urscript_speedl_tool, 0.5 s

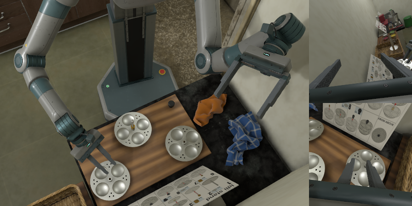R -132 1252 307, 55 73 -41, -60 0 -80, 36. L 267 756 368, -56 29 -77, -67 40 63, 128. Camera 1355, 4 90 43, 100 -4 0

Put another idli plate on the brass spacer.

speedl(in_tool([-0.003, 0.026, 0.020, -0.02, 0.01, 0.03]), a=5) # right
rq_move(183) # right
speedl(in_tool([0.001, 0.000, -0.001, 0.00, 0.00, 0.00]), a=5) # left
rq_move(0) # left
